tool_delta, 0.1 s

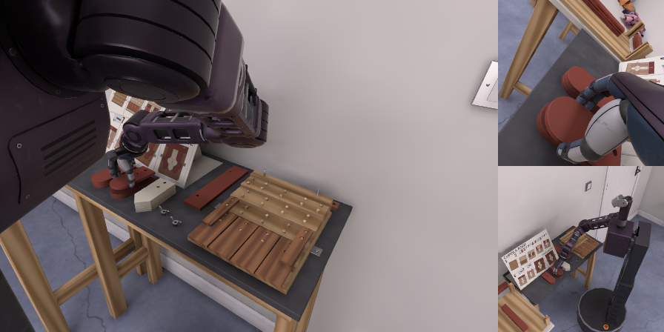R -314 432 639, 0 100 0, -81 0 59, 51, tips 13 7 104, 20 70 105, 5 70 105, -8 34 50, -18 33 45. Base. Camera 475, 3 50 87, 100 -6 0

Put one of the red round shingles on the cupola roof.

R493472474500501499485t501513499i500492499m500495499r500501499l500501499 B500500500
